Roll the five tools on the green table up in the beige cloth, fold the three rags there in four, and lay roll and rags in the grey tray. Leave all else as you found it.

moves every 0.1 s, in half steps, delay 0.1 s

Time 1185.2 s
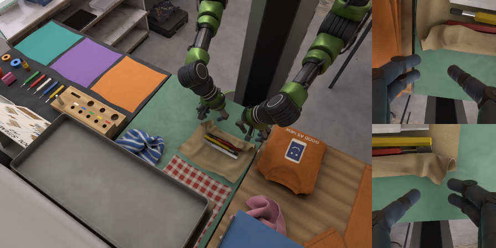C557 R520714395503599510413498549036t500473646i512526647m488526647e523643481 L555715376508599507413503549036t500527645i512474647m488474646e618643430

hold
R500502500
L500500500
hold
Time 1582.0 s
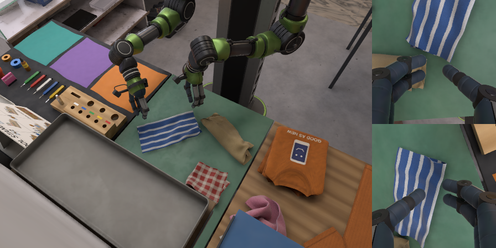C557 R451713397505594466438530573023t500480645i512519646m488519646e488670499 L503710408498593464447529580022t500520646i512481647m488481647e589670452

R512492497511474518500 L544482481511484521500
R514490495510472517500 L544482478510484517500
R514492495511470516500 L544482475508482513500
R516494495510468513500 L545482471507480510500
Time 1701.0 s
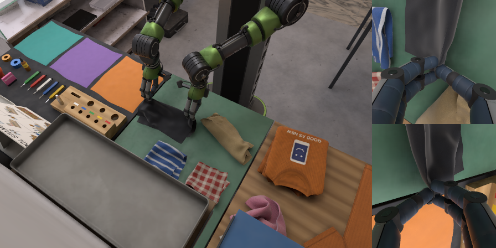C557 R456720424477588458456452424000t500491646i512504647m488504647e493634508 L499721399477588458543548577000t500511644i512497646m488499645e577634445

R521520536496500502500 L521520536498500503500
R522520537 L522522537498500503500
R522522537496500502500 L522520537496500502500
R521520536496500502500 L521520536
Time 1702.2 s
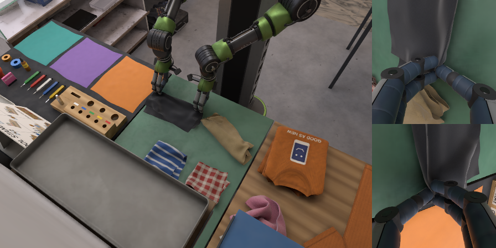C557 R463728438474585454457447427000t500491646i512504647m488504647e499633522 L507728412474585454542552574000t500511644i512497646m488499645e588635451

L502500501
hold
hold
hold
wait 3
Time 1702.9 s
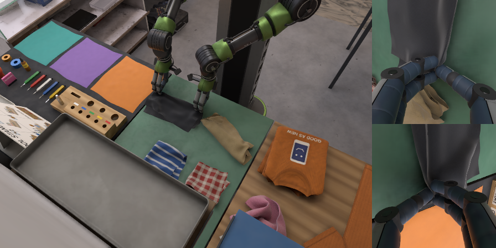C557 R463728438474585454457447427000t500491646i512504647m488504647e499633522 L507728412474585455542552574000t500511644i512497646m488499645e588635451

R500498497t500514493i500490495m500489494 L500498500t500490496i500507496m500506497
R498496496t500504497i500500498m500499497 L500496497t500497498i500498498m500497499
R498496496t500493499i500511499m500511499 L498494496t500506501i500488500m500486501
R498494496t500489500i500514500m500514500 L496494495t500509501i500485501m500483501
R496494495t500488501i500515501m500515501 L496494495t500511502i500485501m500484501
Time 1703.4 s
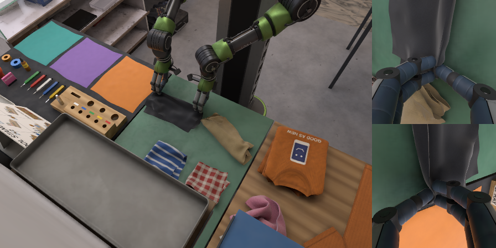C557 R463728437474585454457447427008t500486645i512511646m488511646e499633522 L507727412474585455542552574009t500515644i512489646m488489646e588635451

R498494493t500493501i500508501m500509501 L498496496t500506501i500492501m500492501
Rm500503500 L500498497
hold
hold
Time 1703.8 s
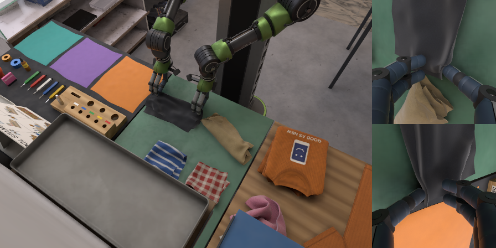C557 R463727436474585454457447427022t500480646i512519647m488519647e498633521 L506727411474585455542552574022t500520645i512481646m488481647e587635451

L502498501
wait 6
R509496514 L508498513
R513494525 L515494524
R515486529 L517486528
R513478522 L515478524
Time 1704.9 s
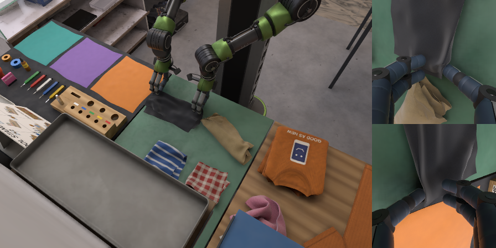C557 R464727438474585454457447427022t500480646i512519647m488519647e500632524 L508727413474585455542552574022t500520645i512481646m488481647e590635452

R509472514 L510470517
R507470508 L509466512500498500500
R502470501505502496500 L508460503505488504500
R498472493508504493500 L512458494510478507500
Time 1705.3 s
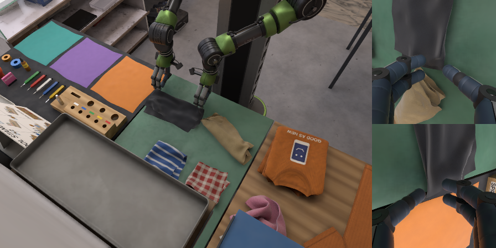C557 R465722441474585454457447427022t500480646i512519647m488519647e501631528 L509721416474585454541552574022t500520645i512481646m488481647e594634453

R493472482509506492500 L521458486516468509500
R493476477510508490500 L527458481517466510500
R492480474510508490500 L534462478519466512500
R489484474510508490500 L537464475516466512500
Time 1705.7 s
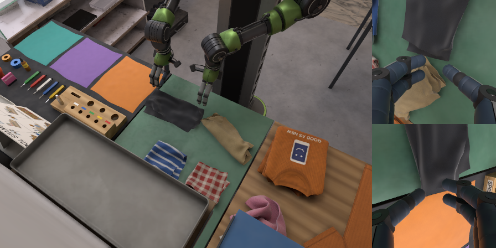C557 R464718438477589460451454426022t500480646i512519647m488519647e499633522 L513714414477588458524547585022t500520645i512481646m488481647e598634456

R490490477509506492500 L535470474514466511500
R489494479505506494500 L533474473513468510500
R489498482504508495500 L530478470513468510500
R490500483502508494500 L531480469511468508500
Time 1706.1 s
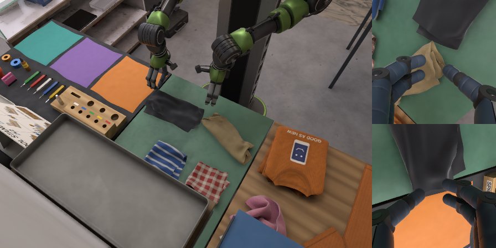C557 R463716434480591464447459426022t500480646i512519647m488519647e497634517 L518710410479590462506540591022t500520645i512481646m488481647e601633459

R490500483502508494500 L529482465511468508500
R492500484504506495500 L531482463512468507500
R492500484502508497500 L531484459512468507500
R492500484502508497500 L531486456511468508500
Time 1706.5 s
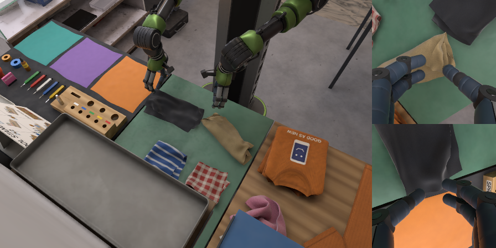C557 R461716431482593467442463428022t500480646i512519647m488519647e495634512 L524706403482592465484532593022t500520645i512481646m488481647e600633462

R491502486502508494500 L531490453511468508500
R489500484502506494500 L529492455511470508500
R493500490 L520496467508478506500
L510498483
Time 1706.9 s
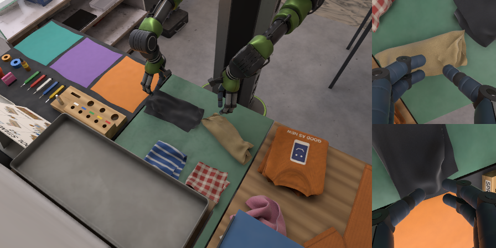C557 R459717428483594469438466430022t500480646i512519647m488519647e493634507 L529705395483594469465524591022t500520645i512481646m488481647e597633463

R502498501500502500500
hold
hold
R508498496501512496500t500496500i500504500m500504500
